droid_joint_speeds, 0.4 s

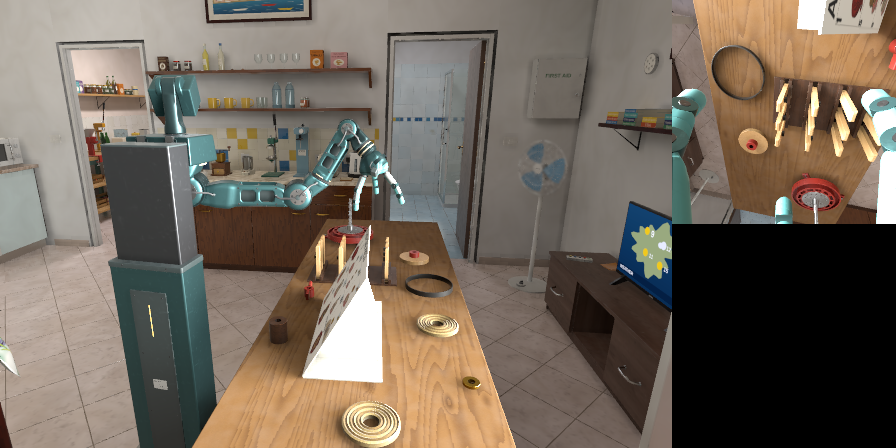R joints 72 80 69 -18 -106 -150, 259 -579 332, 16 -12 -98, 33 94 -6, 148, tips 0 -85 153, 73 42 153, -73 42 153. Torso joints 581. Base. Camera -1084 -766 635, 93 23 -28, 24 -97 0

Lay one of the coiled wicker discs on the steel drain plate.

[-0.01, 0.01, -0.03, 0.00, 0.02, -0.01, 0.00, 0.000, 0.000, 0.000, 0.000, 0.000, 0.000, 0.000, 0.000, 0.000, 0.000, -0.265, -0.015, 0.297]
